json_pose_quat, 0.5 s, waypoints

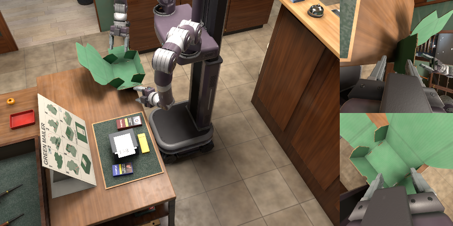R 372 -81 135, 26 41 -87, 84 -55 0, 77. L 353 231 66, 45 -80 -41, -2 -46 89, 55. Base. Camera 559 1322 1270, -21 -59 -78, -94 33 0
{"right": {"position": [0.372, -0.081, 0.135], "rotation": [0.121, -0.853, -0.459, -0.219], "gripper": 0.077}, "left": {"position": [0.353, 0.231, 0.066], "rotation": [0.506, 0.831, 0.111, 0.203], "gripper": 0.055}, "base": [0.000, 0.000, 0.000]}

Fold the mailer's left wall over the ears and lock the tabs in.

{"right": {"position": [0.384, -0.111, 0.110], "rotation": [0.112, -0.727, -0.676, -0.048], "gripper": 0.094}, "left": {"position": [0.354, 0.231, 0.066]}}
